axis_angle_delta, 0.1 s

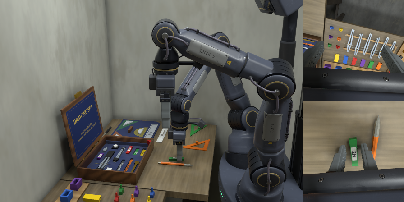R 339 -47 24, 0 0 -100, 5 100 0, 28. L 375 322 345, 0 0 -100, 0 100 0, 110. Base. Camera 341 1212 695, 8 -94 -33, -100 -8 -3

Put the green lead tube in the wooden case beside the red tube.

right position: 0.0 0.0 -0.6
left position: 0.0 0.0 0.0; rotation: 0.45 -0.89 -0.02 0.1
base: 0.0 0.0 0.0
